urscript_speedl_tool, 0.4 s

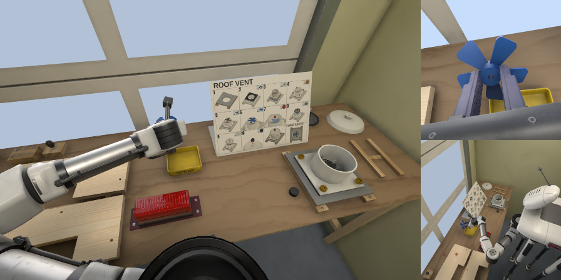R -152 444 471, -22 62 75, 96 -1 28, 24. Base. Camera 607, 0 73 68, 100 0 0

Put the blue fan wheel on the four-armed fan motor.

speedl(in_tool([-0.044, 0.185, -0.076, -0.01, -0.25, 0.13]), a=5)
rq_move(213)
set_base([0.000, 0.000, 0.000])
